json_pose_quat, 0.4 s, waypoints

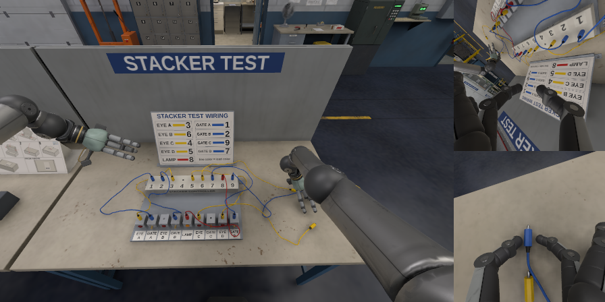R 607 -409 18, -13 -60 -79, -97 24 -2, 22, tips 0 -21 145, 23 102 129, 0 19 146, -23 102 129. L 614 366 315, 22 -72 -65, 61 62 -49, 23, tips 0 21 145, 23 -102 129, 0 -19 147, -23 -99 133. Base. Head 0 45. Camera 138 2 790, 70 0 -71, 0 -100 0
{"right": {"position": [0.607, -0.409, 0.018], "rotation": [0.249, 0.579, -0.748, 0.206], "gripper": 0.022, "thumb": [0.000, -0.021, 0.145], "index": [0.023, 0.102, 0.129], "middle": [0.000, 0.019, 0.146], "ring": [-0.023, 0.102, 0.129]}, "left": {"position": [0.614, 0.366, 0.315], "rotation": [0.228, 0.259, 0.872, -0.348], "gripper": 0.023, "thumb": [0.000, 0.021, 0.145], "index": [0.023, -0.102, 0.129], "middle": [0.000, -0.019, 0.147], "ring": [-0.023, -0.099, 0.133]}, "base": [0.000, 0.000, 0.000], "head": [0.000, 0.786]}

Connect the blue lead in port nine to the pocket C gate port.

{"right": {"position": [0.607, -0.409, 0.011], "rotation": [0.247, 0.578, -0.749, 0.210], "gripper": 0.021, "thumb": [0.000, -0.019, 0.144], "index": [0.023, 0.102, 0.130], "middle": [0.000, 0.016, 0.146]}, "left": {"position": [0.614, 0.366, 0.314], "rotation": [0.227, 0.259, 0.872, -0.348], "middle": [0.000, -0.020, 0.147], "ring": [-0.023, -0.102, 0.129]}}
